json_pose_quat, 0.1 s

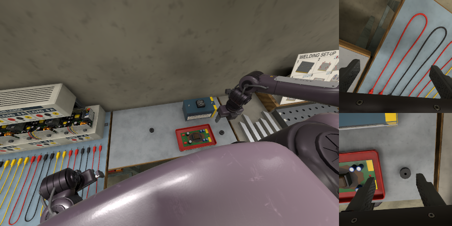R 313 -447 128, 0 0 -100, -24 -97 0, 64. L 278 289 132, 10 15 -98, -18 97 13, 110. Base. Camera 116 -29 749, 49 -21 -85, -39 -92 0
{"right": {"position": [0.313, -0.447, 0.128], "rotation": [0.001, -0.993, 0.119, -0.001], "gripper": 0.064}, "left": {"position": [0.278, 0.289, 0.132], "rotation": [0.059, -0.087, 0.992, 0.073], "gripper": 0.110}, "base": [0.000, 0.000, 0.000]}

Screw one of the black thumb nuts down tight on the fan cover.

{"right": {"position": [0.282, -0.456, 0.102], "rotation": [0.001, -0.993, 0.114, -0.001]}}
